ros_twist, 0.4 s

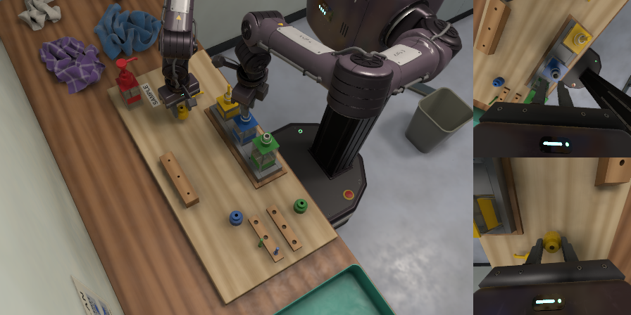R 505 -155 83, 0 0 -100, 100 7 0, 36. L 382 14 219, 0 0 -100, -86 -51 0, 22. Base. Camera 770 558 1168, -26 -40 -88, -86 50 3

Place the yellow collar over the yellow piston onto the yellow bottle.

right_twist: {linear: {x: -0.078, y: 0.037, z: 0.157}, angular: {x: 0.00, y: -0.02, z: 0.70}}
right_gripper: {position: 0.030}
left_twist: {linear: {x: 0.051, y: 0.174, z: 0.015}, angular: {x: 0.00, y: 0.00, z: 0.06}}
left_gripper: {position: 0.022}
cmd_vel: {linear: {x: 0.000, y: 0.000}, angular: {z: 0.000}}
